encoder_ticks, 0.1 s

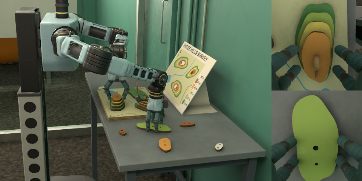R joints 92 67 -113 101 87 -69 -31, 452 -344 834, 0 0 -100, 43 90 0, 59, tips 18 -37 131, 19 38 131, -19 38 131, -19 -38 131. L joints 76 0 -92 101 76 -91 97, 306 -97 885, 0 0 -100, -100 7 0, 55, tips 19 35 131, 19 -36 131, -19 -35 131, -19 35 131. Torso joints 687. Base. Camera 163 -1782 1521, 13 93 -34, 99 -13 3
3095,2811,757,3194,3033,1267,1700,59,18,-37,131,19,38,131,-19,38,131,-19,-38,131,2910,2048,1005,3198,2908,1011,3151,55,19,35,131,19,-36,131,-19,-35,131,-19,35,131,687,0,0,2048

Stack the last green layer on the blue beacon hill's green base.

3093,2811,757,3193,3034,1269,1699,44,18,-8,123,19,-7,114,-19,-7,115,-19,6,115,2933,2046,1040,3208,2938,980,3157,56,19,36,131,19,-36,131,-19,-36,131,-19,36,131,687,0,0,2048
